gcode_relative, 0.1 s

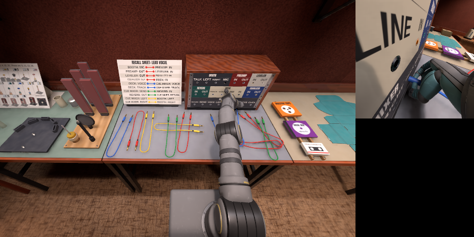R 709 -235 43, 53 -3 -85, -6 -100 0, 1, tips 10 29 89, 16 47 90, 5 38 52. Base. Head 0 49. Camera 14 159 710, 66 0 -75, 0 -100 0

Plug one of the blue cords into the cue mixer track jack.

G91 G1 X-2.3 Y0.3 Z-0.1 A0.0 B0.0 C0.0 S0.4
